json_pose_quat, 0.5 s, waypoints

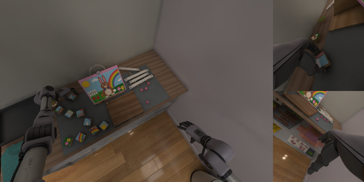R 260 -329 96, 0 0 -100, 86 52 0, 96, tips 15 -12 123, 26 105 124, 5 106 125, -16 106 122, -40 102 103. L 546 562 29, 1 0 -100, -94 34 -1, 60, tips 15 -10 125, 24 -85 125, 5 -84 125, -11 -40 66, -27 -38 59. Base. Head 1 64. Camera 221 1 832, 43 1 -90, 2 -100 0
{"right": {"position": [0.260, -0.329, 0.096], "rotation": [0.001, 0.492, 0.871, 0.001], "gripper": 0.096, "thumb": [0.015, -0.012, 0.123], "index": [0.026, 0.105, 0.124], "middle": [0.005, 0.106, 0.125], "ring": [-0.016, 0.106, 0.122], "little": [-0.040, 0.102, 0.103]}, "left": {"position": [0.546, 0.562, 0.029], "rotation": [0.003, -0.574, 0.819, -0.002], "gripper": 0.060, "thumb": [0.015, -0.010, 0.125], "index": [0.024, -0.085, 0.125], "middle": [0.005, -0.084, 0.125], "ring": [-0.011, -0.040, 0.066], "little": [-0.027, -0.038, 0.059]}, "base": [0.000, 0.000, 0.000], "head": [0.016, 1.124]}

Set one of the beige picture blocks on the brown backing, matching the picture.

{"left": {"position": [0.546, 0.561, 0.025], "rotation": [0.004, -0.574, 0.819, -0.001], "gripper": 0.050, "thumb": [0.015, -0.015, 0.125], "index": [0.024, -0.080, 0.125], "middle": [0.005, -0.079, 0.125], "ring": [-0.011, -0.040, 0.067]}}
